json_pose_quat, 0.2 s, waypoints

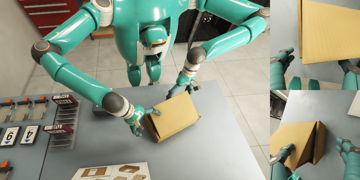R 521 -159 124, 20 53 -83, 31 -84 -46, 113, tips 0 -66 145, 12 65 146, -12 65 147. L 420 40 106, 21 -19 -96, 13 -97 22, 112, tips 0 64 146, 12 -65 147, -12 -65 146. Base. Camera 690 -252 717, -52 12 -85, 27 96 -3
{"right": {"position": [0.521, -0.159, 0.124], "rotation": [0.259, -0.948, -0.124, -0.139], "gripper": 0.113, "thumb": [0.000, -0.066, 0.145], "index": [0.012, 0.065, 0.146], "middle": [-0.012, 0.065, 0.147]}, "left": {"position": [0.420, 0.040, 0.106], "rotation": [0.101, 0.987, 0.074, 0.100], "gripper": 0.112, "thumb": [0.000, 0.064, 0.146], "index": [0.012, -0.065, 0.147], "middle": [-0.012, -0.065, 0.146]}, "base": [0.000, 0.000, 0.000]}

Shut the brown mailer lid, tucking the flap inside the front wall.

{"right": {"position": [0.514, -0.160, 0.113], "rotation": [0.256, -0.948, -0.128, -0.137], "gripper": 0.114, "thumb": [0.000, -0.067, 0.145]}, "left": {"rotation": [0.102, 0.987, 0.078, 0.101], "gripper": 0.113, "thumb": [0.000, 0.065, 0.146], "index": [0.012, -0.065, 0.146]}}
